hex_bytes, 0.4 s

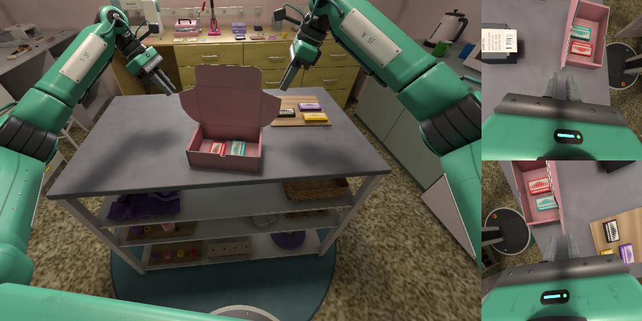R 127 262 576, -34 94 4, 12 0 99, 20. L -232 303 625, 55 83 -6, -12 0 -99, 19. Base. Head 7 46. Camera 1300, 0 71 70, 100 0 0

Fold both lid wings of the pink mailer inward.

7F18258FA7FB7F47FED2682D8038EE80A7EB828D49800800800800800
